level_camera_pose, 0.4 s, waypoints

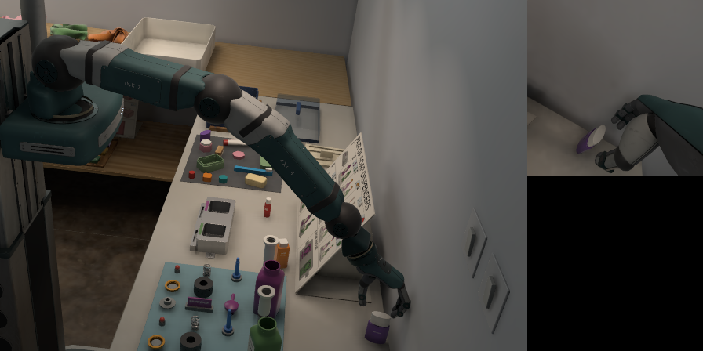R 345 913 1023, 0 100 0, 96 0 -27, 55, tips 15 12 124, 21 83 126, 4 81 126. Base. Camera 1026, 5 51 86, 100 -10 0
R586728506500600500596500473055t500500500i500500500m500500500 B500500500

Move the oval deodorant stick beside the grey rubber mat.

R589735508501600503596500470044t500505500i500494500m500490500
